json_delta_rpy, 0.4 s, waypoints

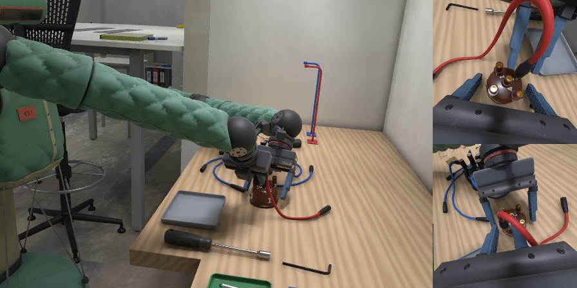R 911 -126 78, 13 68 -72, 98 -19 0, 28. L 936 -98 34, -14 -67 -73, -98 20 0, 94. Camera 1054 -1113 486, -23 92 -31, 96 26 5

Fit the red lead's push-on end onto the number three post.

{"right": {"position": {"x": -9.4, "y": -48.3, "z": 50.8}}, "left": {"position": {"x": 7.4, "y": 36.5, "z": 61.4}}}
